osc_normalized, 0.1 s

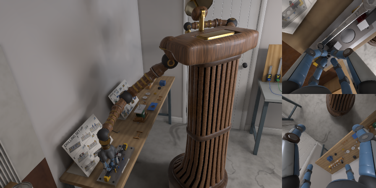R 497 -229 532, 0 0 -100, 71 71 -1, 195, tips 0 -110 179, 109 0 179, 0 109 179, -109 0 179. L -96 869 87, 0 -1 -100, 73 -69 0, 23, tips 0 21 179, 21 0 178, 0 -21 179, -21 0 179. Base. Camera -1193 1048 1195, 82 -35 -46, -43 -90 -8

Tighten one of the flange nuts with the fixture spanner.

[0.000, 0.000, 0.000, 0.000, 0.000, 0.000, -1.00, 0.000, 0.000, 0.000, 0.000, 0.000, 0.000, 0.000, 0.000, 0.000, 0.000, 0.000, 0.000, 0.000, 0.000, 0.000, 0.000, 0.000, 0.000, 0.78, 0.000, -0.014, 0.005, -0.010, 0.001, 0.005, 0.000, 0.015, 0.000, 0.015, 0.000, 0.000, 0.000, 0.000, 0.000]
